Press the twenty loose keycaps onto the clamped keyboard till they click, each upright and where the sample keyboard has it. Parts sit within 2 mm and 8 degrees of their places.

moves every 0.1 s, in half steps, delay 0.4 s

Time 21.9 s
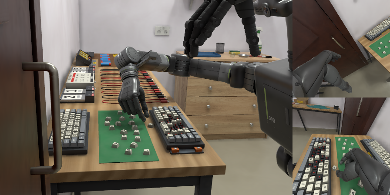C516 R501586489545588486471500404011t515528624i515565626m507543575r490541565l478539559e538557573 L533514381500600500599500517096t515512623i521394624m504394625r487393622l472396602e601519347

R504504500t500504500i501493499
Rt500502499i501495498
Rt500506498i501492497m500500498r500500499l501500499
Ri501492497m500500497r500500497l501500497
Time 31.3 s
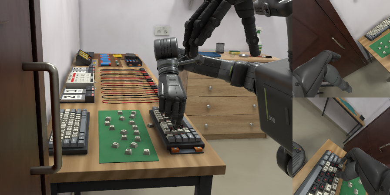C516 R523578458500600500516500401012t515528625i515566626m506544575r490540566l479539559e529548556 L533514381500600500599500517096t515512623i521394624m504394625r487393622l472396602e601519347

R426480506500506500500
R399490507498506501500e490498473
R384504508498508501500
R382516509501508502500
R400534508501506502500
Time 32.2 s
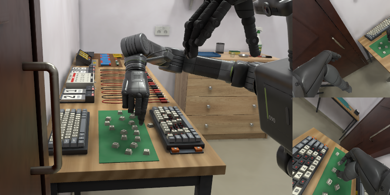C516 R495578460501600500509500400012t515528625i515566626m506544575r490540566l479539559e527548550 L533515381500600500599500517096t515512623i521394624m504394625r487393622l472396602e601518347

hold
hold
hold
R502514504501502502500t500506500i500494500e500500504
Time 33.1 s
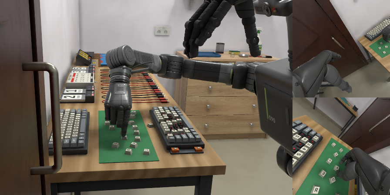C516 R486587460500600500507500400010t515529625i515564626m506544575r490540566l479539559e525554546 L533515381500600500599500517096t515512623i521394624m504394625r487393622l472396602e601519347

R501490502m500500497r500500497l500500498
R505478504t501507498i501494498m500500497l501500497
R516474512m500500497r500500497l501500497
R532480521
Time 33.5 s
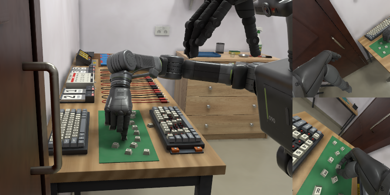C516 R486590460499600500505500400003t515534625i516560626m506544575r490540566l479539559e525555547 L533515381500600500599500517096t515512623i521394624m504394625r487393622l472396602e601519347

R553480535500498500500m500500497r499501498
R571474548m500500497l500501499e526490565
R585468557499496498500e533486575
R594466561499494498500
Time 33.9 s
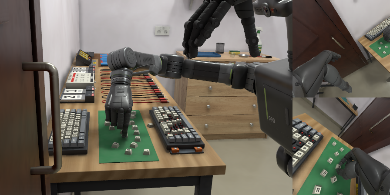C516 R487588461499600500505500400002t515534624i516559625m506544571r491540562l479539556e525554548 L533515380500600500599500517096t515512623i521394624m504394625r487393622l472396602e601519347

R598476563500494500500
R599488565500494500500
R596498564
R586500558501496497500e550502564
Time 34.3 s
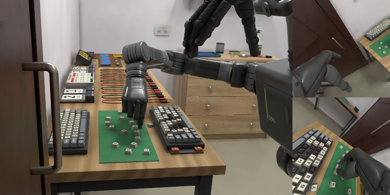C516 R499583469499600500507500400002t515534624i516559625m506544568r490541561l479540555e530552560 L533514381500600500599500517096t515512623i521394624m504394625r487393622l472396602e601518347

R567502544e542498548
R545502528
R523502513
R507500505
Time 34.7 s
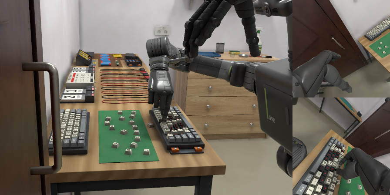C516 R518580482499600500510500401002t515534624i516559625m506544568r490541560l479540555e540552576 L533515381500600500599500517096t515512623i521394624m504394625r487393622l472396602e601519347

hold
hold
hold
hold
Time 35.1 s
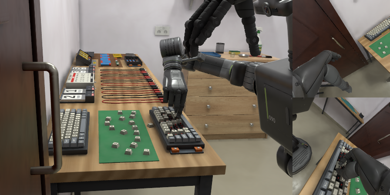C516 R528581488499600500511500401002t515534624i516559625m506544568r490541560l479540555e546552583 L533514381500600500599500517096t515512623i521394624m504394625r487393622l472396602e601519347

R500502500500496500500t500504499i500495499r500501499
R499506498500494500500t500501500i500498500r500500499
Rt500499500i500501500r500500501
Rt500499500r500500501
Rt500498500i500502500
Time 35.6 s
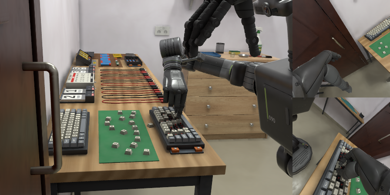C516 R528581488500600500511500401002t515534624i516559625m506544568r490541560l479540555e546552583 L533515381500600500599500517096t515512623i521394624m504394625r487393622l472396602e601519347

R502498504t500498500i499503500
R500490509505502502500t500496500i499505500m500500501l500500501
R500484516511502503500m500500502r500500502l500499502
R497486520514504501500m500500502r500499503l500499503
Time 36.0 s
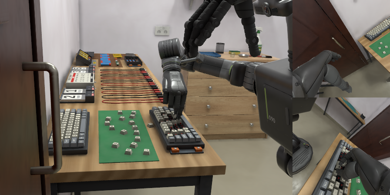C516 R528582488500600500514500401005t515533625i516560626m506544568r490541561l479540555e546553582 L533515381500600500599500517096t515512623i521394624m504394625r487393622l472396602e601519347

R497496520514504501500m500500502r500499503
R499506514m500500502r500500502l500500502
R501514506m500500502r500500502
R501524502m500500502l501500501
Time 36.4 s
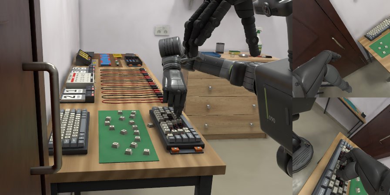C516 R527581490499600504513504401010t515529625i515564626m506544569r490541561l478540556e546551582 L533515381500600500599500517096t515512623i521394624m504394625r487393622l472396602e601519347

R503530501m500500502l501500501
R502530504r500500501
Ri499504501m500500502
R502510508i499506502
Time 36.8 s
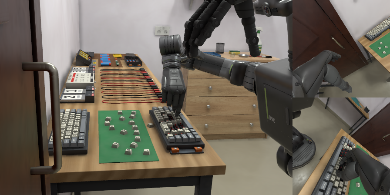C516 R527581493499600510511510401011t515528625i515565625m507544571r490540565l478539559e546551582 L533515381500600500599500517096t515512623i521394624m504394625r487393622l472396602e601519347

R503494510i499507502
R502478508i499508502
R502468504
R504470500i500501500
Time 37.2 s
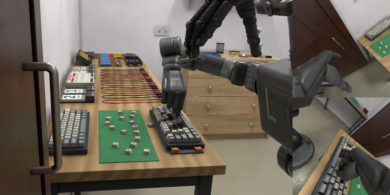C516 R527582491498600508511508401009t515528625i516561624m507544573r490540566l479539559e546552582 L533515380500600500599500517096t515512623i521394624m504394625r487393622l472396602e601519346

Ri500497500
hold
hold
hold
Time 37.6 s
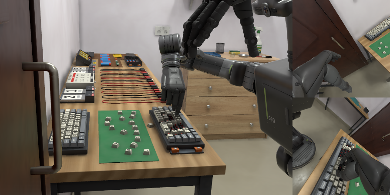C516 R526579493499600510511510401013t515528625i515568626m507544574r490540566l479539559e545550582 L532515381500600500599500517096t515512623i521394624m504394625r487393622l472396602e601519347

R484490495498498501500e493492490
R464480488497494499500e481490478
R430482476495490498500e465496460
R408492468493486499500e455506445
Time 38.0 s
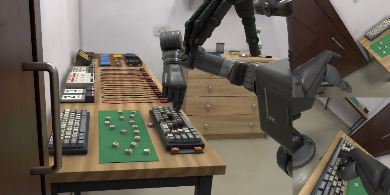C516 R527577493499600510511510401012t515528625i515566626m507544574r490540566l479539559e545550581 L533514381500600500599500517096t515512623i521394624m504394625r487393622l472396602e601519347

R392508463490482498500e449514434
R394518464490482498500e451516429
R409536470493486499500e459522436
R430544476494490501500e471524450
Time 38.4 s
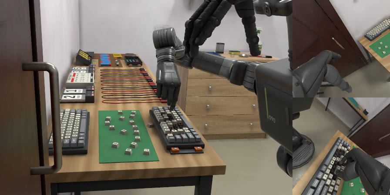C516 R520575490499600508515508401012t515528625i515566626m507544574r490540566l479539559e542548577 L533514381500600500599500517096t515512623i521394624m504394625r487393622l472396602e601518347

R456546485496494502500
R481538494498496501500
R495522498
hold
